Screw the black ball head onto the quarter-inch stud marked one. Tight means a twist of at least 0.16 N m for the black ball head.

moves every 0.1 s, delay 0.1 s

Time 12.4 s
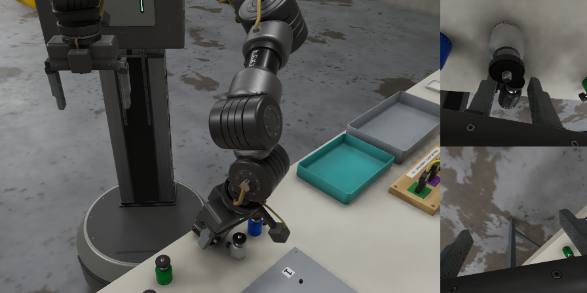C535 R444593411500600500600500507110e395487437 L501642373467593519427488433037e526554420

hold
hold
hold
hold
hold
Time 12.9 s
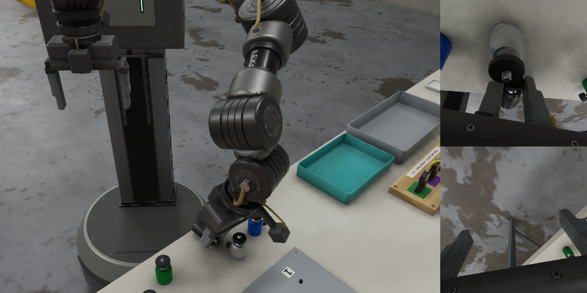C535 R444593411500600500600500507110e395487437 L501642373467593519427488433023e526554420

hold
L499491500
L499481500499500500500
L500470500496501500500
L501466500491502499500
L501467500484504497500
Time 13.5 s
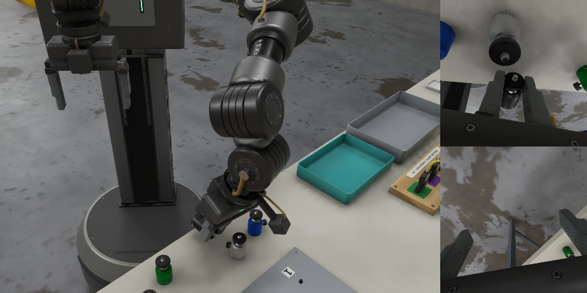C535 R444593411500600500600500507110e395487437 L500633373468594514426484435023e534547423

L502471499477505495500
L503474497474506494500
L506475494473506494500
L509479491473507492500
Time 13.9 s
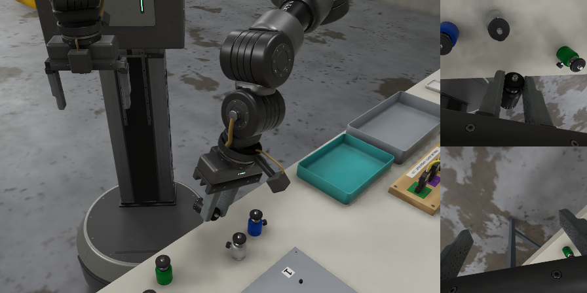C535 R444593411500600500600500507110e395487437 L502622372476596484419471449023e552540433

L513483489474506491500
L516488487474506489500
L519493485474505488500e519502515
L521497483475505487500e516505513
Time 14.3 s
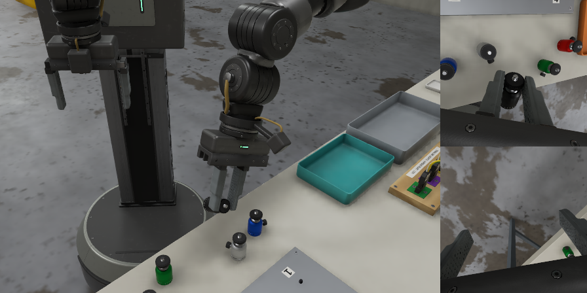C535 R444593411500600500600500507110e395487437 L508617367487587452411468467023e561539440

L521500483475505487500e516510513
L520502483476504485500
L520503483476503484500
L519506484476502483500
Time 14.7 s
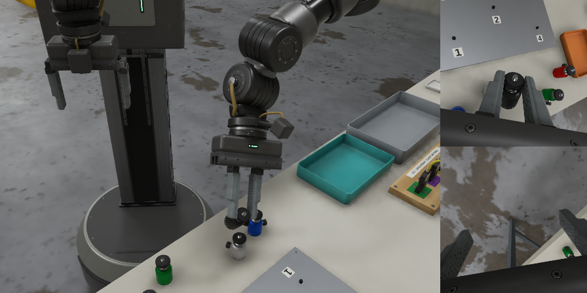C535 R444593411500600500600500507110e395487437 L515617361497571429405477480023e566544444

L519509485477502483500
L516512487479501484500
Re500500500 L515513489480500485500e499531500
L511511494485499488500e496526498
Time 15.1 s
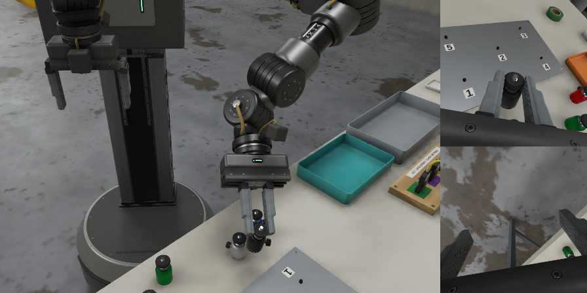C535 R444593411500600500600500507110e395487437 L522621354510543410401495487023e567555445

Le497516498
hold
hold
hold
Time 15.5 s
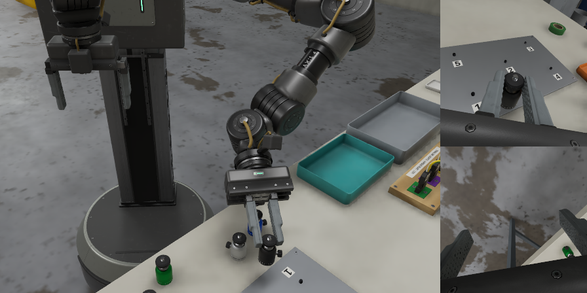C535 R444593411500600500600500507110e395487437 L524623354513536408401500486023e567559445

hold
L502501499
L510503497e504505504
L520507496e508510509
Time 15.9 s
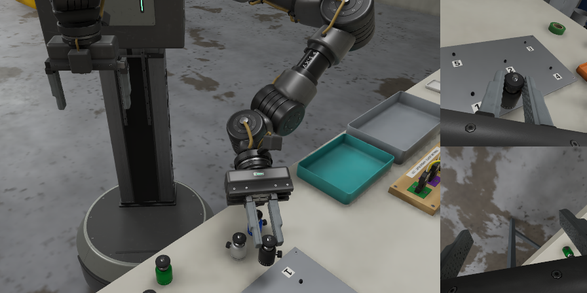C535 R444593411500600500600500507110e395487437 L525623353513536408401500486023e567560445

L527509494499500499500e510512513
L530510493e508509510
L526510494e505506506
L521510496e504506506
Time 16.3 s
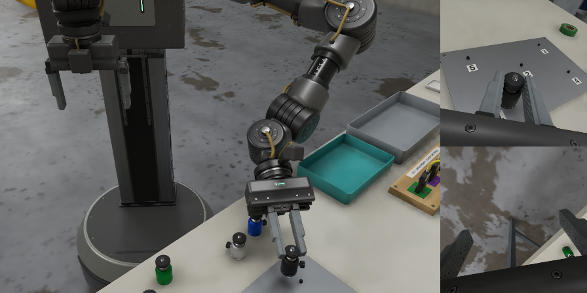C535 R444593411500600500600500507110e395487437 L536627351513535407401501486023e570563449

L511509498e503510506
L505508499e501511504
Le500508502
hold
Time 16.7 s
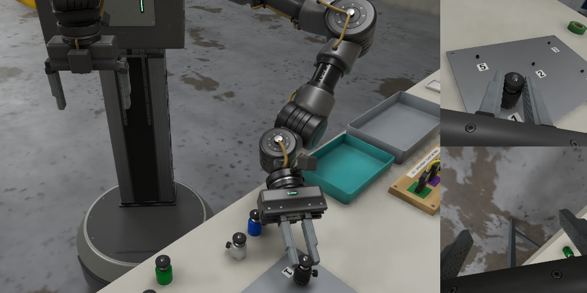C535 R444593411500600500600500507110e395487437 L539630350513535407401501486023e571567451

hold
hold
L499500500
L499502500
L499504500
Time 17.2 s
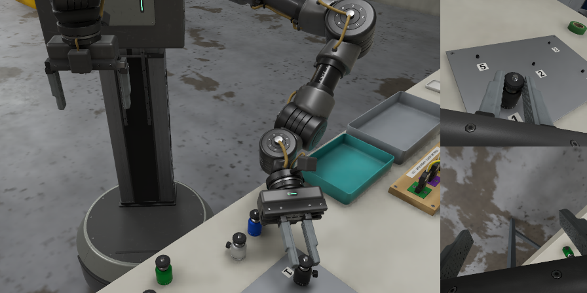C535 R444593411500600500600500507110e395487437 L539631350513535407401501486023e571567451

L499504500500501500500
L499503500500508500500
L498502500500516500500
L498502500500521500500e512500515
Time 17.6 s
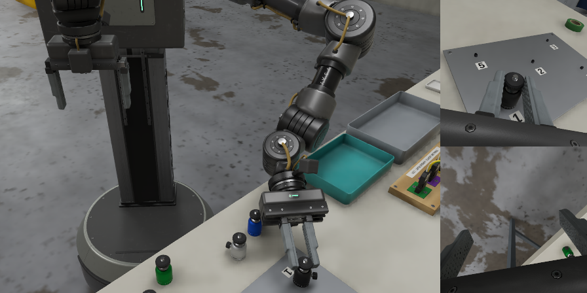C535 R444593411500600500600500507110e395487437 L539632350500535406400501500023e572567453

L499502501501522500500
L499502501501521500500
L499501501501521499500
L498501500501521499500
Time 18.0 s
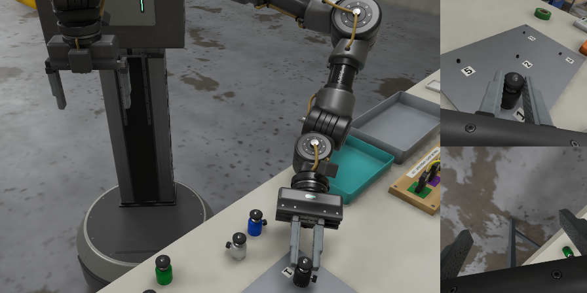C535 R444593411500600500600500507110e395487437 L539632350472535410405500530023e576567457

L498500500501521499500
L498498500500521499500
L498497500500519499500
L498497500500512499500
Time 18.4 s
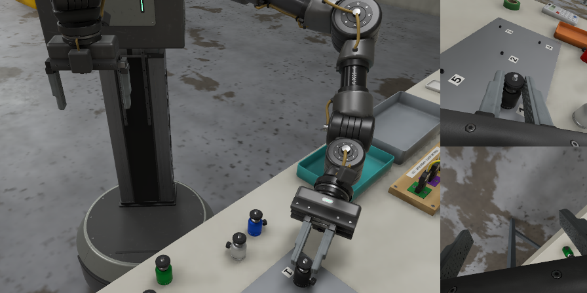C535 R444593411500600500600500507110e395487437 L539632350451535421415500553023e575567456

hold
L499497500499501499500
hold
hold
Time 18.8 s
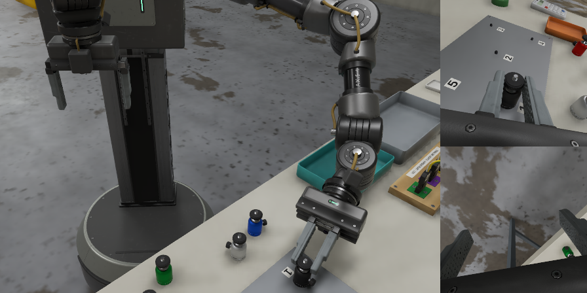C535 R444593411500600500600500507110e395487437 L538632350447536423418500557023e574568455

hold
L499497500499500499512
hold
hold
hold
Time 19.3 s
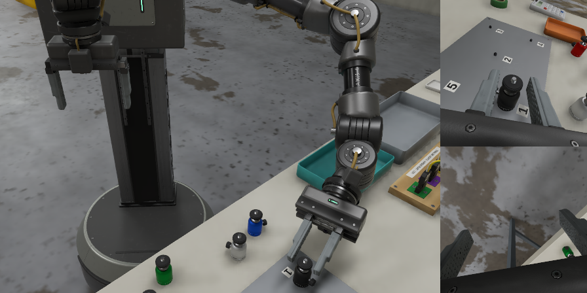C535 R444593411500600500600500507110e395487437 L538631350447535423418501557035e574567455

L501500499505498496500
R500500500 L500500499513496490500e502475496
L499499499520495484500
L499500502523494481500e493465486
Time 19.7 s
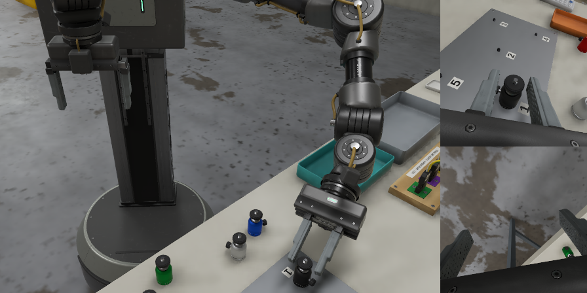C535 R444593411500600500600500507110e395487437 L538631350458556429415503553035e574559453

L500501501524494481500
Re501500500 L501502502524494481500e472464469
L502502500526484487500
L502501500529467496500
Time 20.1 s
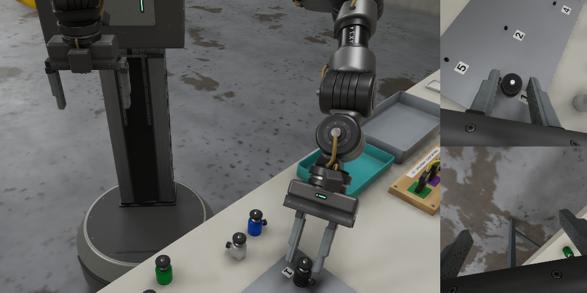C535 R444593411500600500600500507110e395487437 L539632350478581445411506545035e565546443

L501500501530452502500
L501500501527445502500
L500500501520442504500
L499501501509442509500
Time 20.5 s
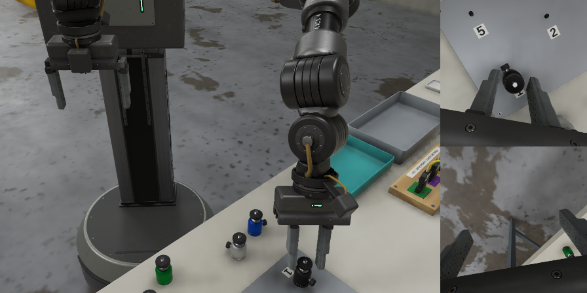C535 R444593411500600500600500507110e395487437 L539632351504596471403497477035e545544428

L499502501501441514500
L501501501497442515500
L501501501497442515500e499510499
L500500500497442515500
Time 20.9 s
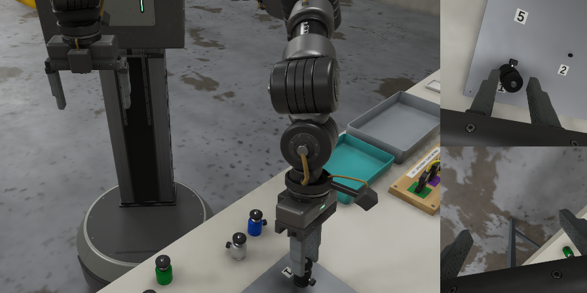C535 R444593411500600500600500507110e395487437 L540632351506597475461479410035e543549427

L498500500497442515500
L499500500496442514500
L500501501496442514500
L501500500496443515500
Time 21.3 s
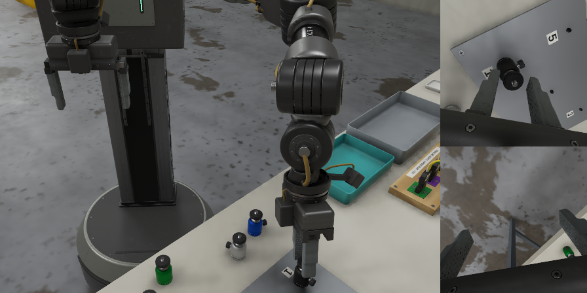C535 R444593411500600500600500507110e395487437 L539632351507597475531474409035e543553427

L500500500496443516500
L500500500497443515500
L500500500497442515500
L499502500497442515500
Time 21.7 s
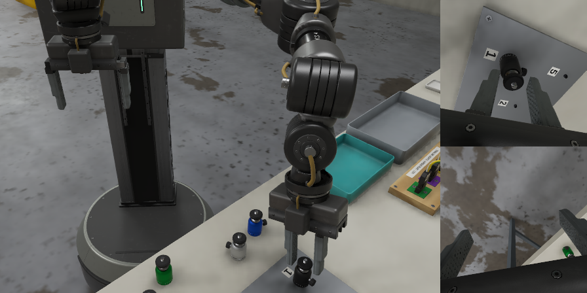C535 R444593411500600500600500507110e395487437 L539632351506597475591484462035e542557427

L499502501496443515500e501506500
L500502500496443514500
L500499500497455511500
L499500500499476507500
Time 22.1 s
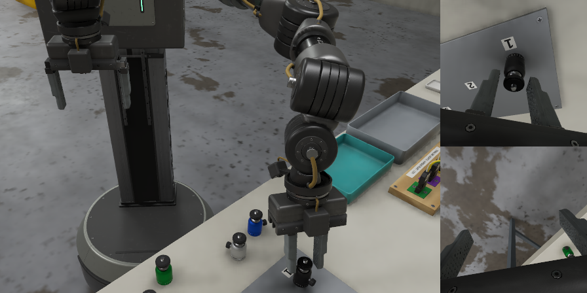C535 R444593411500600500600500507110e395487437 L539633351506597475594503534035e542560427

hold
L500500500500499500500
hold
hold
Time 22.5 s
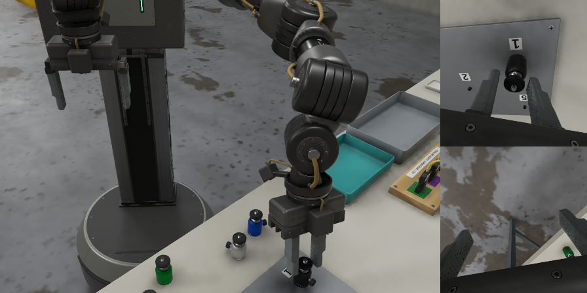C535 R444593411500600500600500507110e395487437 L539633351506597476591504541035e541560427

L500500500500500500483
hold
hold
hold
L499499500500504499500
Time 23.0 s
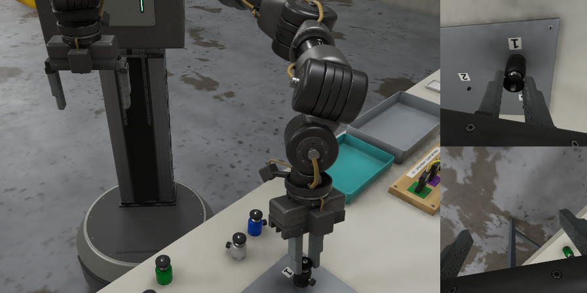C535 R444593411500600500600500507110e395487437 L539633351506597476591504541024e541560427

L499499500501522495492
L499499500502542490500
L499499500503554485500
L500499500503556483500
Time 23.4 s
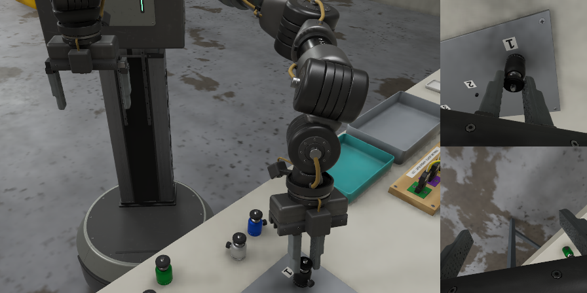C535 R444593411500600500600500507110e395487437 L539633351504597475600497505024e543559427

L500500500503556483500
L500500500503556484500
L499500500503556484500
L499500500503556484500
